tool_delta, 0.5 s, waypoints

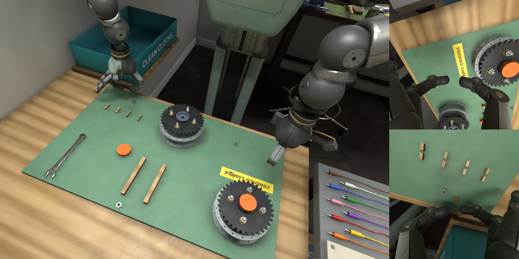R -202 566 660, 1 100 0, -100 1 -6, 18, tips 0 -19 128, 23 103 129, 0 17 130, -23 103 129. L 271 480 336, 1 100 0, -62 0 -79, 16, tips 0 18 129, 23 -102 129, 0 -16 131, -23 -102 130. Base. Camera 626, 8 76 65, 99 -10 0

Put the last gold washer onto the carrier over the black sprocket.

R496506528499500500500t500501500i500500500m500500500r500499500 L502501501500500500501t500499500i500500500m500501500r500500500 B499500500
